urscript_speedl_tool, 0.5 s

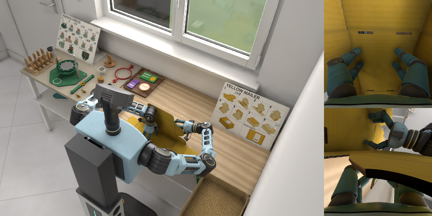R 113 1381 1155, -85 38 38, -42 -91 -3, 7, tips 19 -12 131, 19 12 131, -19 12 131, -19 -12 131. L -32 1476 1147, 0 100 0, 55 0 83, 72, tips 18 43 131, 19 -45 131, -19 -43 131, -19 43 131. Base. Camera 1492, 2 72 69, 100 -3 0

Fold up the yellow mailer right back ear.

speedl(in_tool([-0.057, -0.033, -0.018, 0.00, -0.16, 0.54]), a=5) # right
rq_move(237) # right
set_thumb([0.000, 0.000, 0.000]) # right
set_index([0.000, 0.000, 0.000]) # right
set_middle([0.000, 0.000, 0.000]) # right
set_ring([0.000, 0.000, 0.000]) # right
speedl(in_tool([0.000, 0.001, 0.001, 0.01, 0.00, -0.01]), a=5) # left
rq_move(91) # left
set_thumb([0.000, 0.000, 0.000]) # left
set_index([0.000, 0.004, 0.001]) # left
set_middle([0.000, 0.000, 0.000]) # left
set_ring([0.000, 0.000, 0.000]) # left
set_base([0.000, 0.000, 0.000])
